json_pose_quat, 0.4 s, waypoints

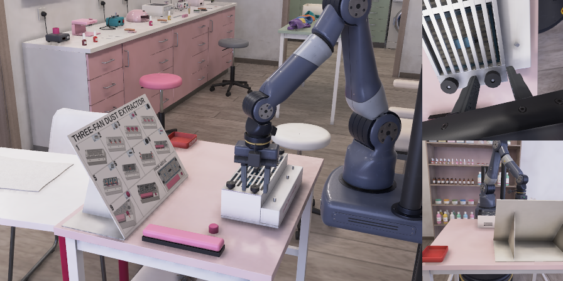R 332 244 108, 0 0 -100, -99 -13 0, 46. Base. Camera -3 1469 718, 33 -87 -35, -93 -36 2
{"arm": {"position": [0.332, 0.244, 0.108], "rotation": [0.000, 0.751, -0.661, 0.002], "gripper": 0.046}, "base": [0.000, 0.000, 0.000]}

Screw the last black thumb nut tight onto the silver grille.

{"arm": {"rotation": [0.000, 0.961, -0.275, 0.002]}}
